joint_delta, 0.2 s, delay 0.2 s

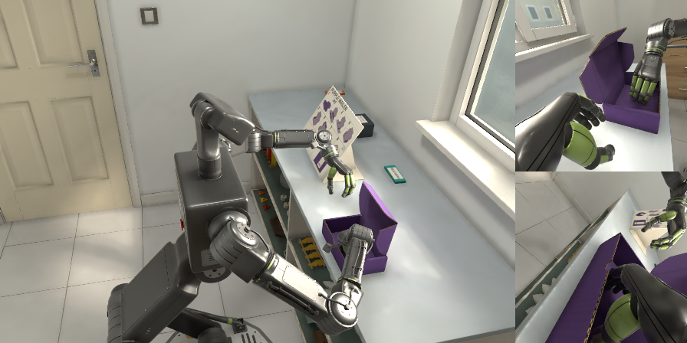R joints 53 30 -66 95 70 -57 -38, 484 -22 778, 24 1 -97, 4 100 2, 73, tips 13 3 124, 20 91 126, 4 91 125, -13 92 121, -27 94 108. L joints 61 48 -58 67 122 -69 -41, 537 220 864, -25 -45 -86, -62 75 -21, 39, tips 15 -20 124, 21 -74 125, 4 -74 125, -12 -74 122, -27 -76 109. Torso joints 353. Base. Camera -123 -1035 1905, 22 80 -56, 97 -25 1

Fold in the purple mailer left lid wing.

R498495492492490496503501t501500500i501501500m500500500r500500500l500500500 L467491524470537616694500t500500500i500500500m500500500r500500500l500500500 B500500500
